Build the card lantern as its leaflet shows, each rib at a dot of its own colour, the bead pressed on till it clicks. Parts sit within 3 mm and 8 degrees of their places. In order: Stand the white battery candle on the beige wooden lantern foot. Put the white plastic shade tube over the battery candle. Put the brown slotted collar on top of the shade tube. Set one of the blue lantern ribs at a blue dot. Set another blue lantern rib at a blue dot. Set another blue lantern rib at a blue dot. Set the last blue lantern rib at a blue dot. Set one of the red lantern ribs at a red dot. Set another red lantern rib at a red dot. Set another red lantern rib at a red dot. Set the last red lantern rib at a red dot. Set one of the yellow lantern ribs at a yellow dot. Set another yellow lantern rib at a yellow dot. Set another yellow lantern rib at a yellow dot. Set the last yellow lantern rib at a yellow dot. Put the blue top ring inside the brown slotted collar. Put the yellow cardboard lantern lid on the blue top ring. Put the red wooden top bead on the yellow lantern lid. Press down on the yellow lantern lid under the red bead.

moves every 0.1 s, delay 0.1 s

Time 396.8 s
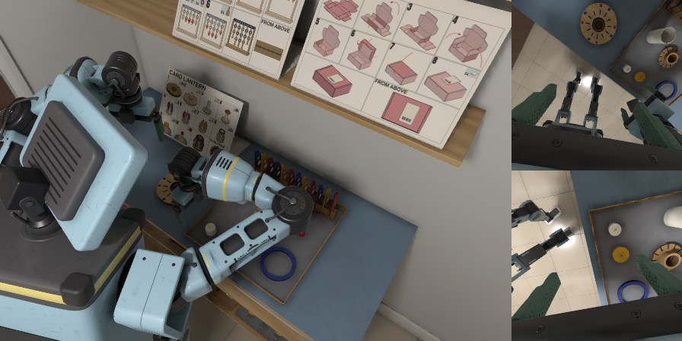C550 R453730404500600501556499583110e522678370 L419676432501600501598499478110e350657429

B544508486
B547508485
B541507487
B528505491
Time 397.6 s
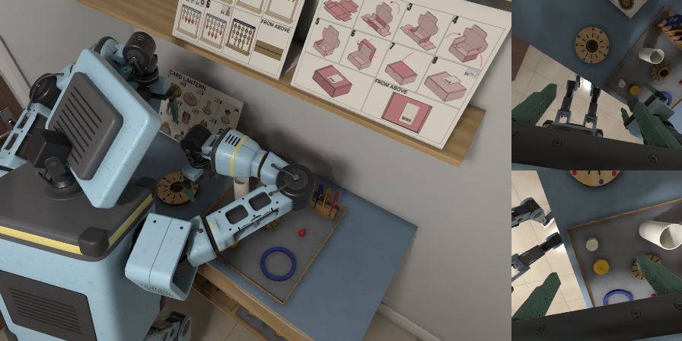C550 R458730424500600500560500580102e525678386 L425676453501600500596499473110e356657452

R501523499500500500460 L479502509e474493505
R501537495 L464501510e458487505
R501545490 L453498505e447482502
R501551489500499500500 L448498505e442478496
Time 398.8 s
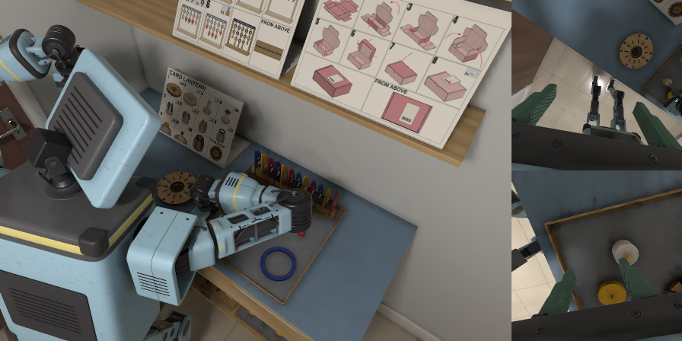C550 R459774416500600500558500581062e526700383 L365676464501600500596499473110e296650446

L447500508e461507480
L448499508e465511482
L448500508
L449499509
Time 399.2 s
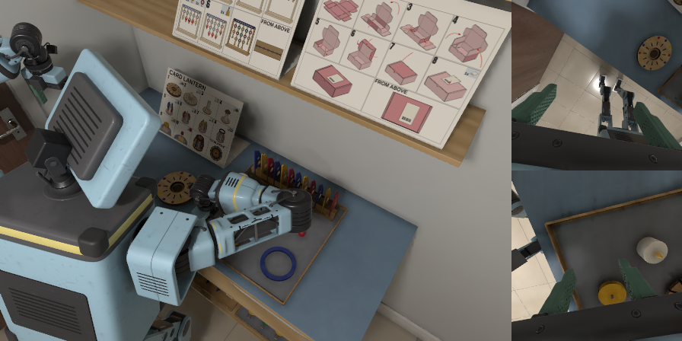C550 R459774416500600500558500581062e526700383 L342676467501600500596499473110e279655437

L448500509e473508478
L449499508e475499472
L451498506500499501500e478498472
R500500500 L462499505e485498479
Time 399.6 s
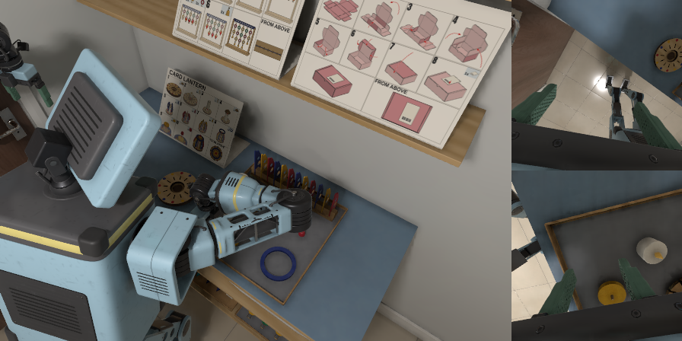C550 R459774416500600500558500581062e526700383 L320676470501600500596499474110e268657426

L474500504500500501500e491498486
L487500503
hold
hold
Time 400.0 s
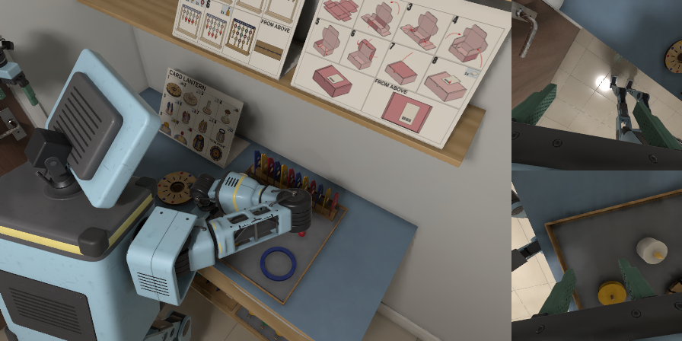C550 R459774416500600500558500581062e526700383 L313676471501600500596499473110e266657423

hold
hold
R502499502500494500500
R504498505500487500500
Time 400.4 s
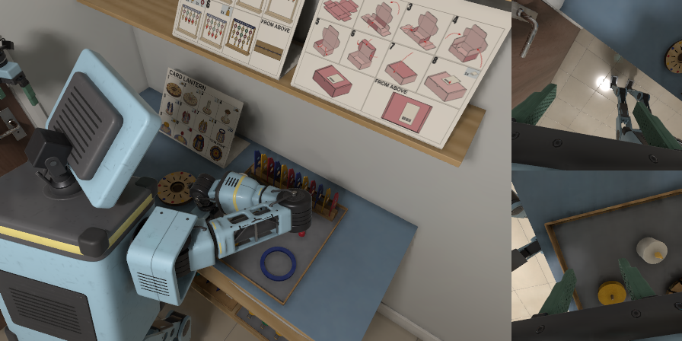C550 R459774417500600500555500583062e526700383 L313676471501600500596499473110e266657423

R507496508500480500500
R509495510500473500500
R509496512500470500500
R510498512500470500500
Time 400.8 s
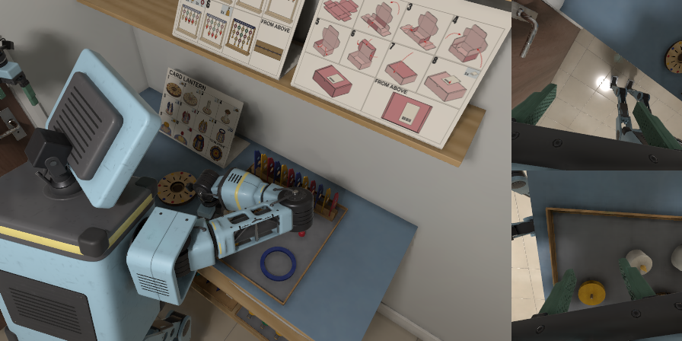C550 R463773421500600500522500598062e527697382 L313676471501600500596499473110e266657423

R510499512500470500500e500492501
R510500512500470500500e500492502
R510500512500470499500e500494502
R510500512501470499500e500496501
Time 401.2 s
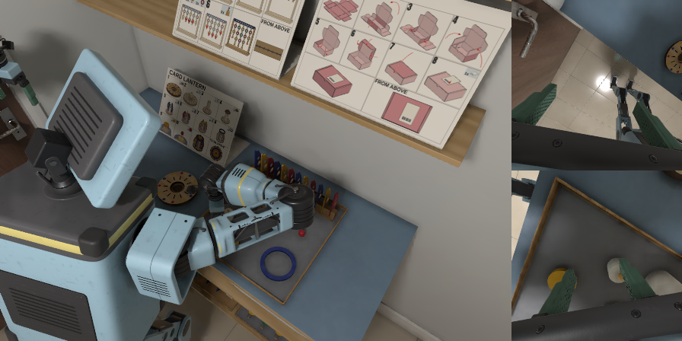C550 R467773426500600500477500597062e527695383 L313676471501600500596499473110e266657423

R510500512501469500500e500495500
R510502511500470500500
R510503512500470500500
R509504511500471500500
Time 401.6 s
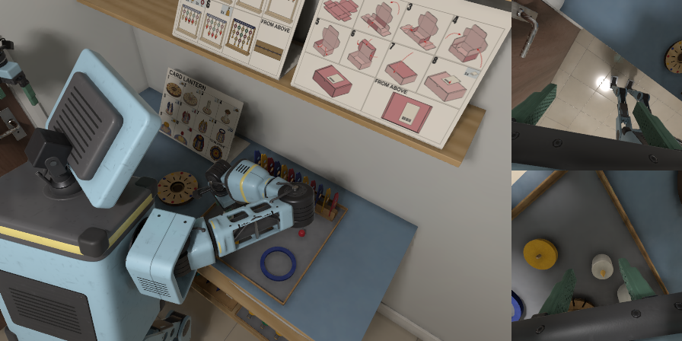C550 R471773431500600500436499577062e527693383 L313676471501600500596499473110e266657423

R507503509500478500500
R505502506500485499500
R503501503500492499500
hold
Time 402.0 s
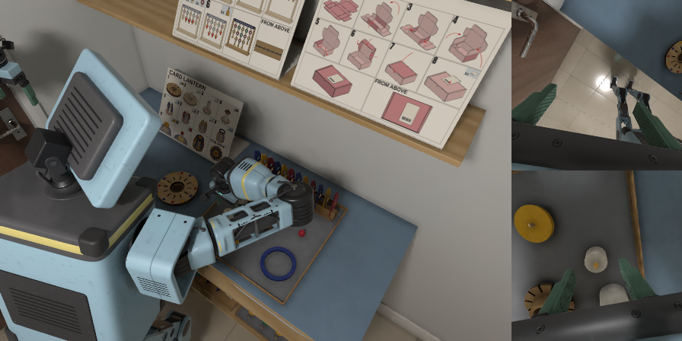C550 R473774434500600500419500559062e527693384 L313676471501600500596499473110e266657423

hold
hold
R501511500
R501522499500500500485
R500525499
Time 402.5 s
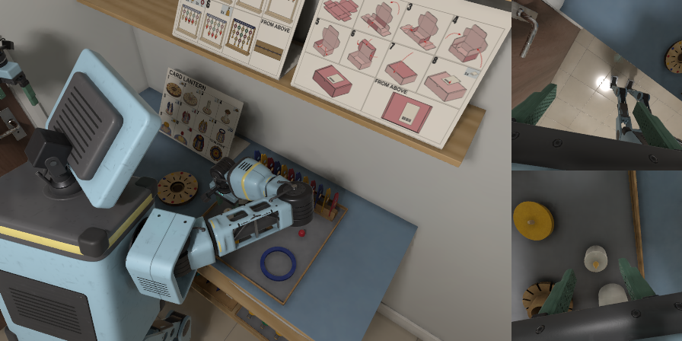C550 R474777434500600500419500559062e526695384 L313676471501600500596499473110e266657423

R500521500
R500512500
R500504500
hold
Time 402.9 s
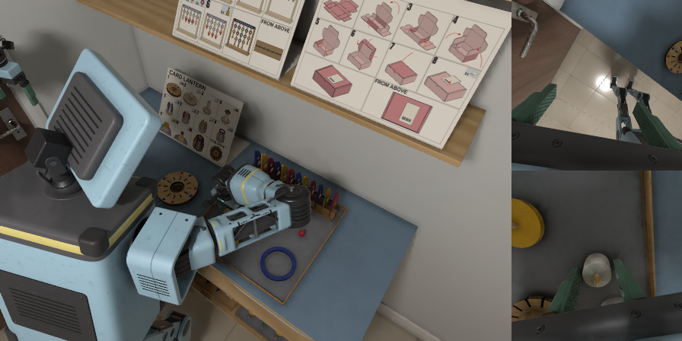C550 R474785434500600500419500559047e525698385 L313676471501600500596499473110e266657423

R500500500500500500487
hold
hold
hold
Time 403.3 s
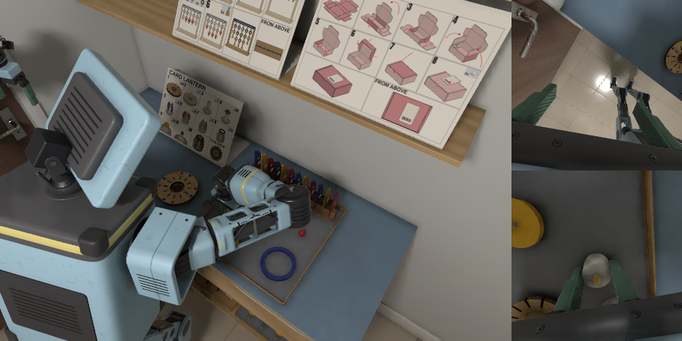C550 R474785434500600500419500559037e525698385 L313676471501600500596499473110e266657423

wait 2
R497491502500503500500e499493503
R492483505500508500500
R481483511500517500500
R471488517499526501500
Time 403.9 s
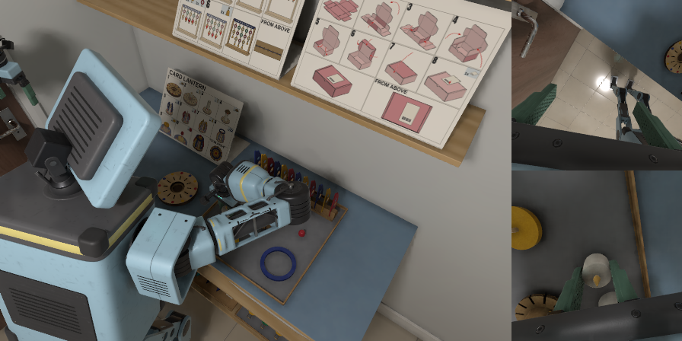C550 R470779436500600500428500569037e524696389 L313676471501600500596499473110e266657423

R465494521499530501500
R464498523500531500500
R463500523500531500500
R463500523500531500500e472505531
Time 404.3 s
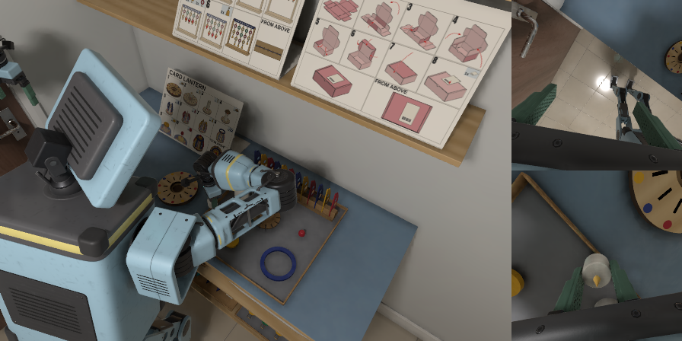C550 R454778446500600500466500594037e514699402 L313676471501600500596499473110e266657423

R463500522500531500500
R463499523500531500500
R463499522500531501500
R463500522500531501500
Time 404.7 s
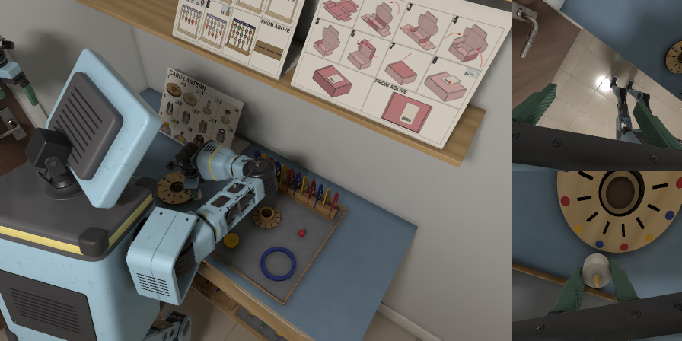C550 R438778456500600499513501599037e500702414 L313676471501600500596499473110e266657423

R464501522500531500500
R466500522501530500500
R473501517501523500500
R482503510500516500500
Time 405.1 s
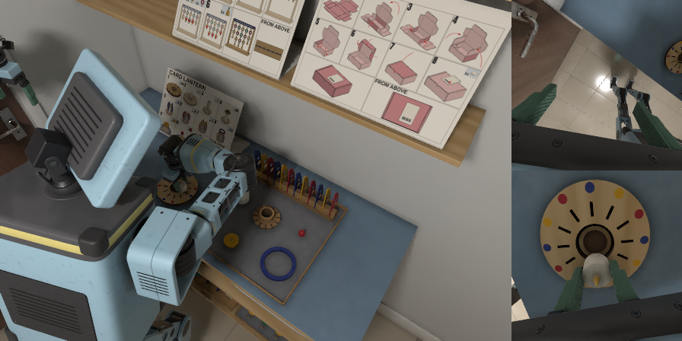C550 R423778465500600500552500585037e486705422 L313676471501600500596499473110e266657423

R491503505500508500500
hold
hold
hold
R498505503
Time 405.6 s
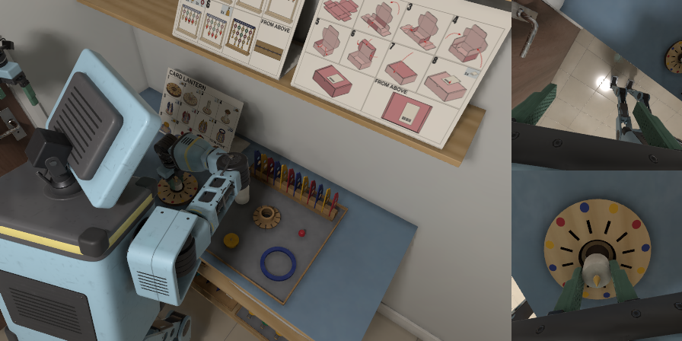C550 R421779466500600500558500581037e483706423 L313676471501600500596499473110e266657423

R497509506
R497509504
R499506501
R500506500
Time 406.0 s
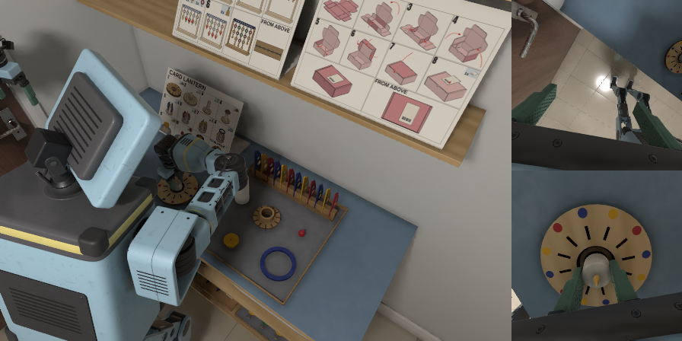C550 R420782467500600500558500581037e481708423 L313676471501600500596499473110e266657423

R501507500
R500505500
hold
hold
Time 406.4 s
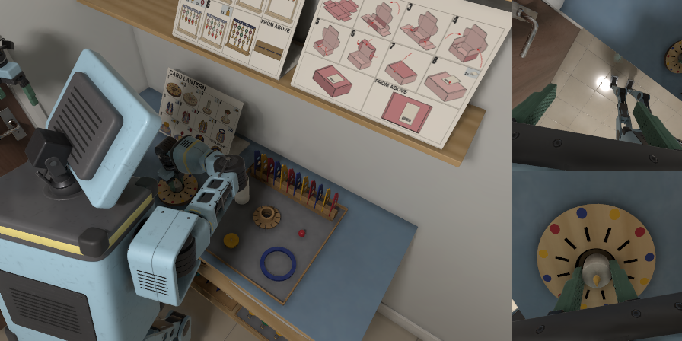C550 R420784467500600500558500581037e481709423 L313676471501600500596499473110e266657423

R500501500500501500511
hold
hold
hold
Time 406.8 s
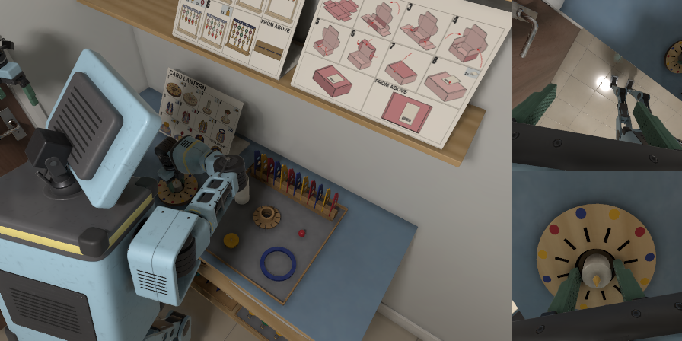C550 R420784467500600500559500581048e481709423 L313676471501600500596499473110e266657423

R500500500
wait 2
R500489500
R500475500
R502460500
R507453498500499500534
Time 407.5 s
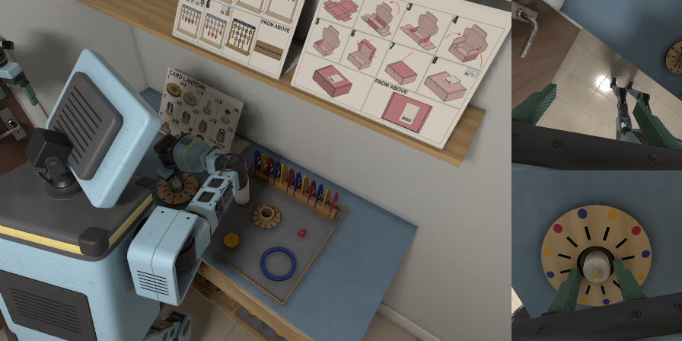C550 R420777467500600500559500581048e483704423 L313676471501600500596499473110e266657423

R522457495e524473493
R538468492
R549478491
R552482491
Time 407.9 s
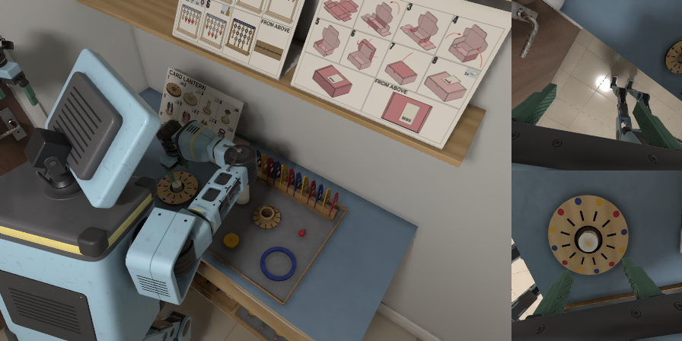C550 R432760465500600501558500581082e496695417 L313676471501600500596499473110e266657423

R552483491
R551483490
R552484490
R553484490
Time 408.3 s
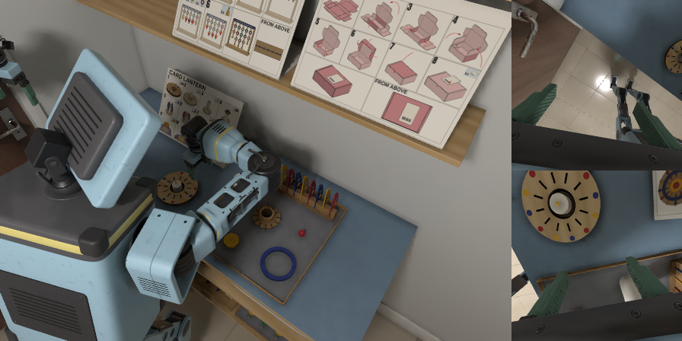C550 R455753461500600500558500581082e512691405 L313676471501600500596499473110e266657423

R553486490e527490468
R553490490e524492468
R547501492e519499472
R539513493e514505478
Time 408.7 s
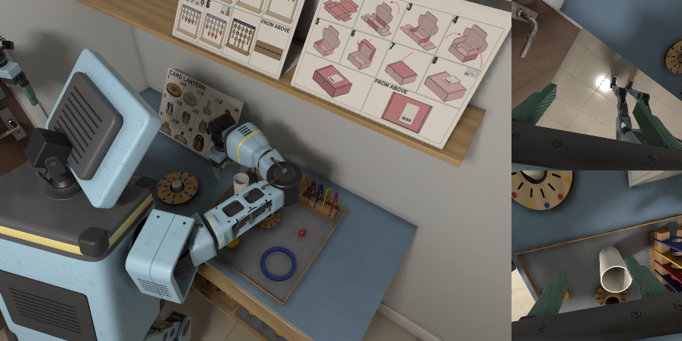C550 R478748457500600500558500581082e522688392 L313676471501600500596499473110e266657423

R524522496
R510522499
R502514500
hold
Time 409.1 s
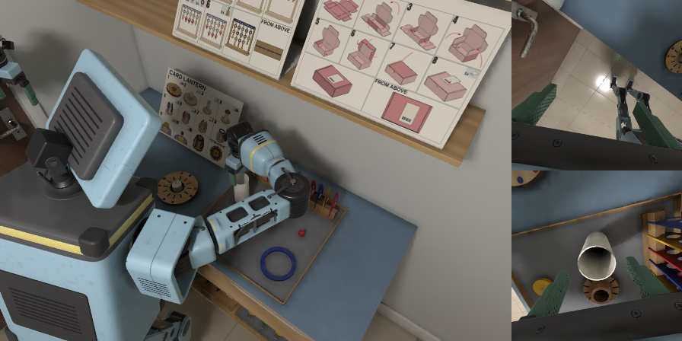C550 R487756456500600499558501581082e524692389 L313676471501600500596499473110e266657423

hold
hold
R499509501
R498518501500500499485
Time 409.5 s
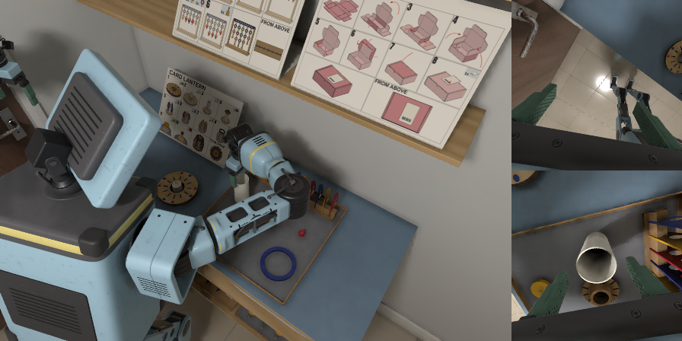C550 R486758456500600500558500581082e524692389 L313676471501600500596499473110e266657423

R499521500
R500518500
R500511500
hold
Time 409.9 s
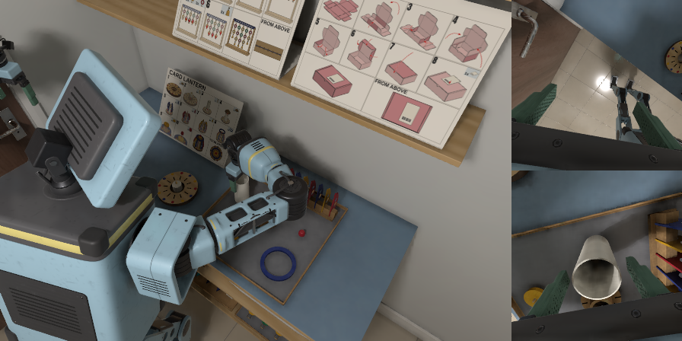C550 R486765456501600499558500581073e523696390 L313676471501600500596499473110e266657423

hold
R500500500500500500488
hold
hold
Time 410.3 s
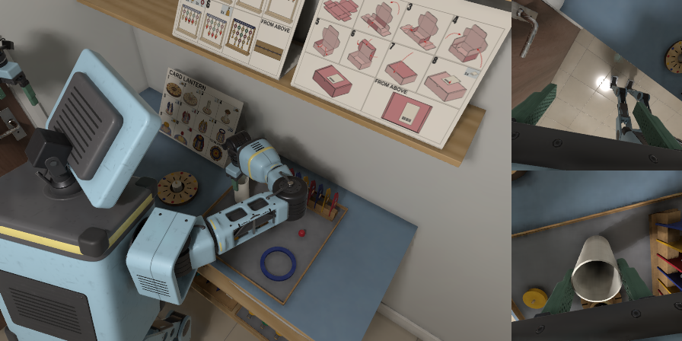C550 R486765456501600500558500581057e523695390 L313676471501600500596499473110e266657423

hold
R494490501
R486481503
R470478506
R455482508
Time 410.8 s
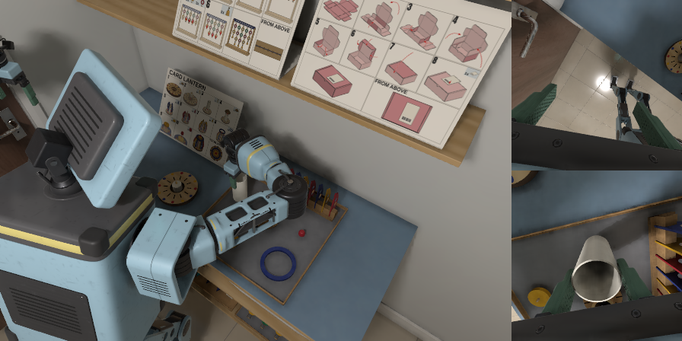C550 R482760457501600500559500581057e521693393 L313676471501600500596499473110e266657423

R447485510e478492531
R446488510e474492532
R446489510
R446488510
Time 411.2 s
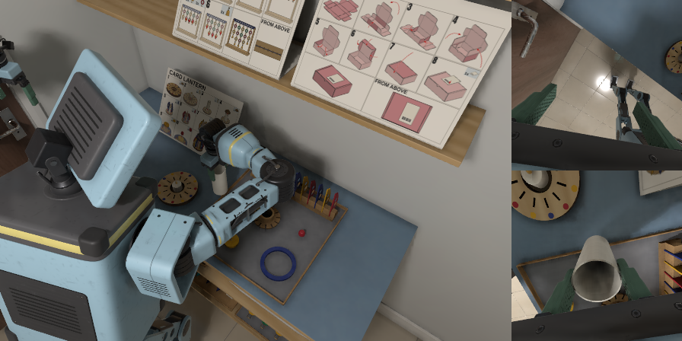C550 R459754461501600500558500581057e510691407 L313676471501600500596499474110e266657423

R445489510
R445489510
R445492510
R448495509
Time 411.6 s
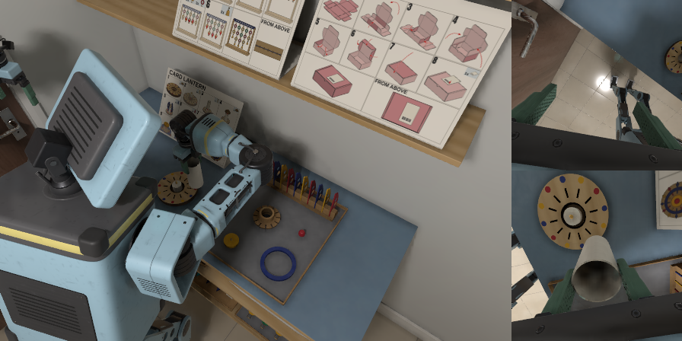C550 R435749465501600500558500581057e494689419 L313676471501600500596499473110e266657423

R459499507
R473502505
R487503503
hold
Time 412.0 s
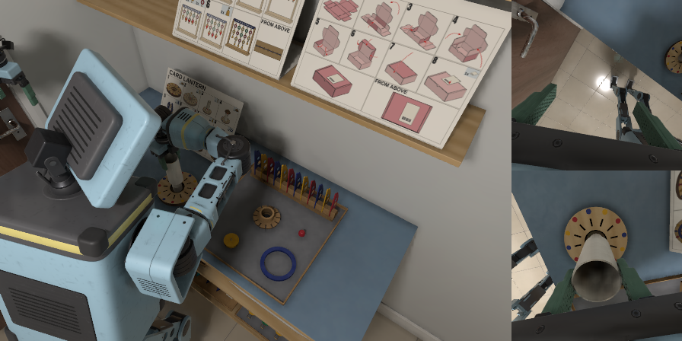C550 R419749468501600500559499581057e483690425 L313676471501600500596499473110e266657423

R500500500
hold
R500502500
R503509499
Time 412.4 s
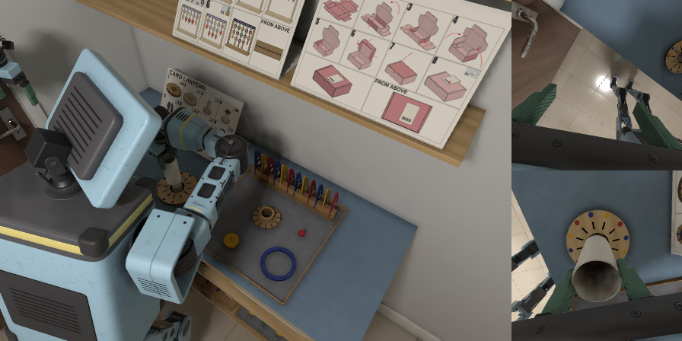C550 R419749468501600500558499581057e483690425 L313676471501600500596499473110e266657423

R505517499
R504523499
R501525500
R500518500
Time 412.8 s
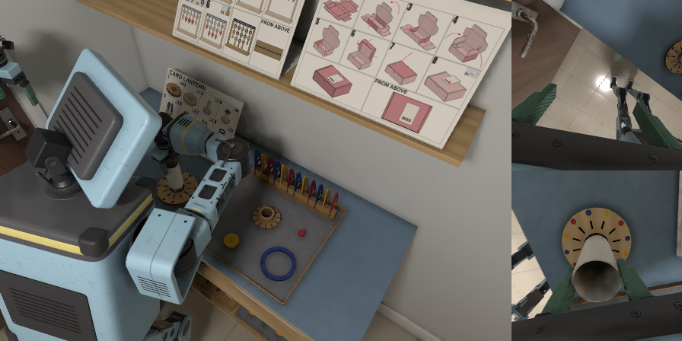C550 R420758467501600500558499581057e484695424 L313676471501600500596499473110e266657423

R500509500
R500506500
R500508500
R500509500
